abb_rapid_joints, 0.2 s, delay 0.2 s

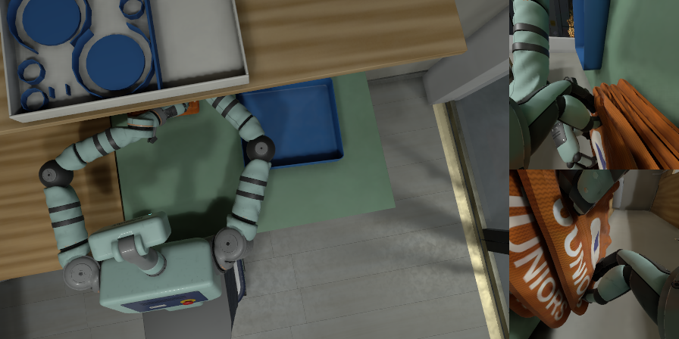R joints 107 55 -70 68 120 -43 -65, 789 -111 81, 72 5 -70, 0 100 7, 25, tips 13 18 104, 18 54 105, 3 58 105. L joints 118 36 -78 86 77 -45 1, 664 -119 81, 67 -6 -74, 0 100 -8, 14, tips 12 -27 104, 17 -54 105, 3 -54 105. Torso joints 69. Base. Camera 252 -312 1244, 11 -2 -99, -17 -99 0
T_ROB_R: MoveAbsJ [106.6,55.0,-70.2,68.0,120.2,-42.6,-64.8], vmax, fine, tool0;
T_ROB_R: g_MoveTo 25.1;
T_ROB_R: Set_thumb [12.7,18.3,104.5];
T_ROB_R: Set_index [17.5,54.4,104.7];
T_ROB_R: Set_middle [3.3,57.6,105.4];
T_ROB_L: MoveAbsJ [118.3,36.5,-78.3,85.9,77.4,-45.2,0.5], vmax, fine, tool0;
T_ROB_L: g_MoveTo 14.4;
T_ROB_L: Set_thumb [11.7,-27.1,103.7];
T_ROB_L: Set_index [17.4,-54.0,104.8];
T_ROB_L: Set_middle [3.3,-54.3,105.2];
Set_torso [68.5];
Set_base [0.0,0.0,0.0];

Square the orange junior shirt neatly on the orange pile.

T_ROB_R: MoveAbsJ [107.6,53.9,-70.7,67.6,119.3,-42.7,-63.2], vmax, fine, tool0;
T_ROB_R: Set_thumb [14.5,20.9,105.1];
T_ROB_R: Set_index [18.0,58.1,106.2];
T_ROB_L: MoveAbsJ [118.2,38.4,-78.1,87.9,78.0,-45.6,0.4], vmax, fine, tool0;
T_ROB_L: g_MoveTo 16.1;
T_ROB_L: Set_thumb [12.7,-26.2,103.9];
T_ROB_L: Set_index [17.7,-55.5,105.1];
T_ROB_L: Set_middle [3.3,-54.2,105.3];
